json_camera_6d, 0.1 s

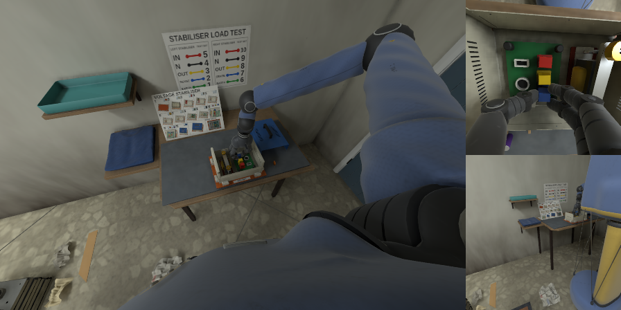R 39 -2 912, -8 55 83, -96 17 -21, 14, tips 0 -19 176, 15 18 178, -15 17 177. Base. Head -17 53. Camera 1589, 0 -60 -80
{"arm": {"position": [0.039, -0.002, 0.912], "rotation": [0.258, 0.815, -0.518, -0.963, 0.173, -0.208], "gripper": 0.014, "thumb": [0.000, -0.019, 0.176], "index": [0.015, 0.018, 0.178], "middle": [-0.015, 0.017, 0.177]}, "base": [0.000, 0.000, 0.000], "head": [-0.298, 0.920]}

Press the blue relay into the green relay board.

{"arm": {"position": [0.039, -0.001, 0.913], "rotation": [0.259, 0.815, -0.518, -0.963, 0.173, -0.208], "gripper": 0.001, "thumb": [0.000, -0.003, 0.169], "index": [0.015, 0.005, 0.173], "middle": [-0.015, 0.006, 0.173]}, "base": [0.000, 0.000, 0.000], "head": [-0.300, 0.920]}
